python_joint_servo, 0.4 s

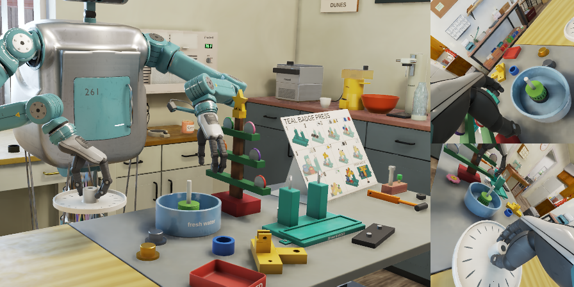R joints 25 51 -25 116 56 -68 0, 452 -244 121, 0 0 -100, 80 60 0, 28, tips 15 25 124, 22 67 125, 4 68 125. L joints 68 31 -72 105 39 -75 54, 519 81 155, -1 0 -100, -96 29 1, 78, tips 15 0 124, 21 -93 125, 4 -93 125. Torso joints 344. Base. Camera 1558 -922 488, -70 69 -19, 70 72 3
right.servo_j([0.431, 0.884, -0.440, 2.030, 0.975, -1.181, 0.005])
right.gripper.move(0.028)
right.move_thumb(0.015, 0.025, 0.124)
right.move_index(0.022, 0.067, 0.125)
right.move_middle(0.004, 0.068, 0.125)
left.servo_j([1.181, 0.547, -1.265, 1.841, 0.672, -1.314, 0.939])
left.gripper.move(0.078)
left.move_thumb(0.015, 0.000, 0.124)
left.move_index(0.021, -0.093, 0.125)
left.move_middle(0.004, -0.093, 0.125)
torso.move(0.344)
base.move(0.000, 0.000, 0.000)

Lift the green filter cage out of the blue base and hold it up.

right.servo_j([0.327, 0.809, -0.504, 1.868, 0.877, -0.990, -0.100])
right.gripper.move(0.013)
right.move_thumb(0.016, 0.040, 0.120)
right.move_index(0.021, 0.058, 0.123)
right.move_middle(0.004, 0.061, 0.123)
left.servo_j([1.225, 0.310, -1.310, 1.630, 0.645, -1.301, 0.932])
left.move_middle(0.004, -0.094, 0.125)
